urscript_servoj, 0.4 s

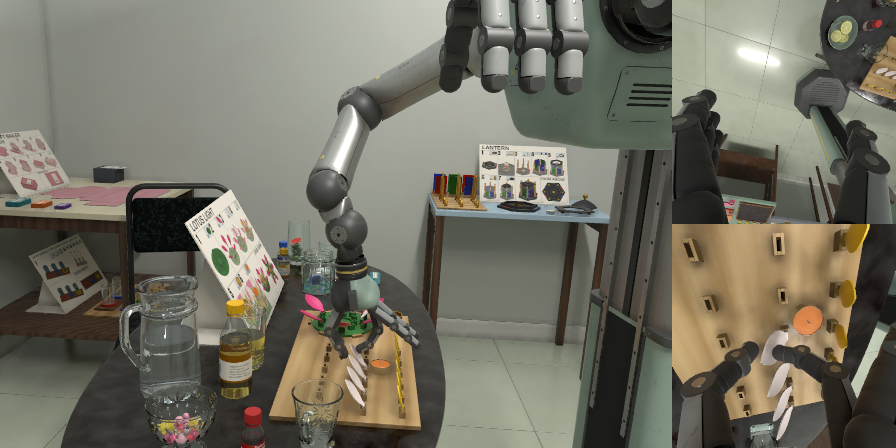R joints 58 39 -104 101 -63 -21 -20, 339 -178 59, -16 3 -99, -97 20 16, 14, tips 0 -36 145, 23 101 130, 0 -4 137, -23 103 129. L joints 4 134 5 124 -69 40 -138, 376 415 550, 0 0 -100, 0 -100 0, 126, tips 0 76 145, 23 -74 147, 0 -74 147, -23 -74 147. Torso joints 880. Base. Camera 537 823 530, -14 -97 -22, -99 13 3
servoj([1.0201, 0.6729, -1.8171, 1.7547, -1.1034, -0.3733, -0.3418]) # right
rq_move(227) # right
set_thumb([0.000, -0.036, 0.145]) # right
set_index([0.023, 0.101, 0.130]) # right
set_middle([0.000, -0.004, 0.137]) # right
set_ring([-0.023, 0.103, 0.129]) # right
servoj([0.0685, 2.3317, 0.0904, 2.1566, -1.2083, 0.7041, -2.4120]) # left
rq_move(0) # left
set_thumb([0.000, 0.076, 0.145]) # left
set_index([0.023, -0.074, 0.147]) # left
set_middle([0.000, -0.074, 0.147]) # left
set_ring([-0.023, -0.074, 0.147]) # left
set_torso([0.880])
set_base([0.000, 0.000, 0.0000])

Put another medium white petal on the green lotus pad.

rq_move(255) # right
set_thumb([0.000, -0.024, 0.145]) # right
set_index([0.023, 0.103, 0.129]) # right
set_middle([0.000, -0.007, 0.134]) # right
set_ring([-0.023, 0.102, 0.129]) # right
set_base([0.000, 0.000, 0.0002])
